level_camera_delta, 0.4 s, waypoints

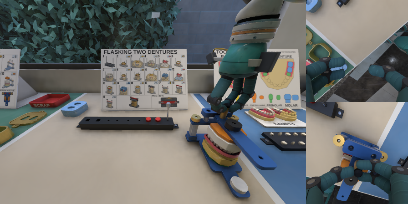R 178 139 214, 3 100 -1, 91 -2 41, 2, tips 0 -12 129, 12 7 130, -12 8 130. L -356 30 129, 1 100 0, 67 -1 -74, 39, tips 0 28 129, 12 -28 130, -12 -28 130. Base. Head 0 28. Camera 1069, 0 47 88, 100 0 0

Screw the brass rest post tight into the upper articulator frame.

R499501501500609500498t500502500i500498499m500497498 L500500500500501500499t500500500i500500500m500500500 B500500500
